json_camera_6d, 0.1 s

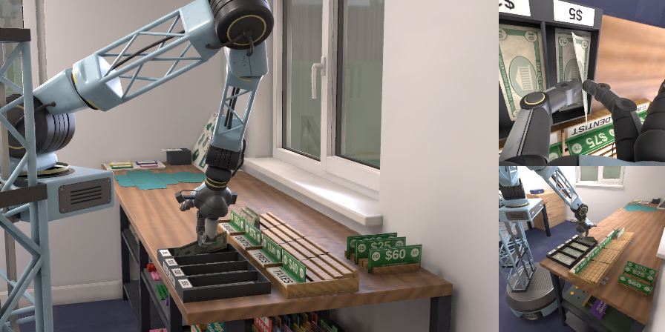R -127 196 1840, -23 84 50, -27 -54 79, 0, tips 0 -12 175, 30 125 157, 0 10 177, -30 125 157. Base. Camera 539, 0 -99 -15
{"arm": {"position": [-0.127, 0.196, 1.840], "rotation": [-0.934, -0.045, -0.354, -0.274, -0.545, 0.793], "gripper": 0.000, "thumb": [0.000, -0.012, 0.175], "index": [0.030, 0.125, 0.157], "middle": [0.000, 0.010, 0.177], "ring": [-0.030, 0.125, 0.157]}, "base": [0.000, 0.000, 0.000]}

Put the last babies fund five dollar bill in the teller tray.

{"arm": {"position": [-0.127, 0.196, 1.840], "rotation": [-0.934, -0.046, -0.353, -0.273, -0.544, 0.793], "gripper": 0.003, "thumb": [0.000, -0.017, 0.176], "index": [0.030, 0.124, 0.158], "middle": [0.000, 0.014, 0.178], "ring": [-0.030, 0.125, 0.157]}, "base": [0.000, 0.000, 0.000]}
